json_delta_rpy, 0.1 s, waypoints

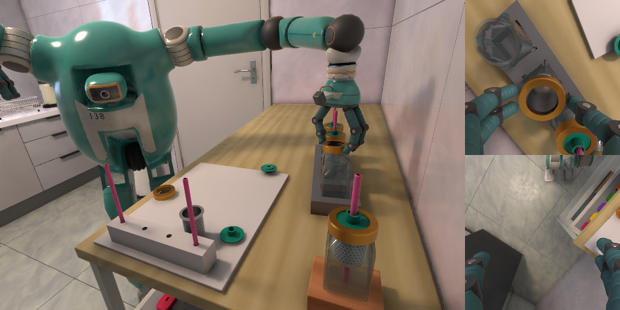R 395 -193 302, 0 0 -100, 0 100 0, 126, tips 0 -75 146, 12 74 147, -12 74 147. L 492 543 120, 0 0 -100, -95 -30 0, 59, tips 0 38 145, 12 -38 147, -12 -37 146. Base. Camera 981 178 337, -90 20 -38, 25 96 -8

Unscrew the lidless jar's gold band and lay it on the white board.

{"right": {"position": {"x": 0.1, "y": -0.1, "z": 0.2}}, "left": {"position": {"x": 0.1, "y": -0.1, "z": 0.0}, "rotation": {"roll": 0.0, "pitch": 0.0, "yaw": -0.5}, "grip": 0.46, "thumb": {"thumb_x": 0.0, "thumb_y": -0.3, "thumb_z": 0.0}, "index": {"index_x": 0.0, "index_y": 0.4, "index_z": 0.0}, "middle": {"middle_x": 0.0, "middle_y": 0.1, "middle_z": 0.0}}}
